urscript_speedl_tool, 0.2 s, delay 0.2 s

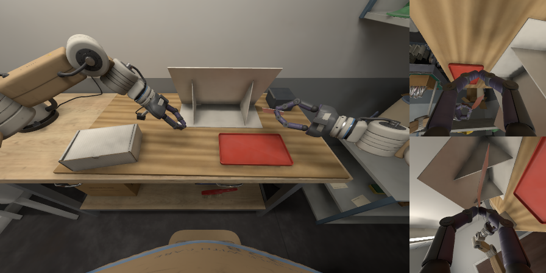R 253 288 374, -69 19 70, -27 83 -49, 0, tips 0 -6 145, 0 6 146. L -82 352 374, 59 80 10, -17 0 99, 0, tips 0 9 145, 0 -5 146. Base. Head 0 48. Camera 484, 0 75 67, 100 0 0

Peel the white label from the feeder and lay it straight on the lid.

speedl(in_tool([-0.131, 0.067, 0.105, -0.36, -0.58, -0.09]), a=5) # right
rq_move(254) # right
set_thumb([0.000, -0.019, 0.008]) # right
set_index([0.000, 0.023, 0.013]) # right
speedl(in_tool([0.000, 0.000, 0.000, 0.00, 0.00, 0.00]), a=5) # left
rq_move(255) # left
set_thumb([0.000, 0.000, 0.000]) # left
set_index([0.000, 0.000, 0.000]) # left
set_base([0.000, 0.000, 0.00])
set_head([0.00, 0.00])
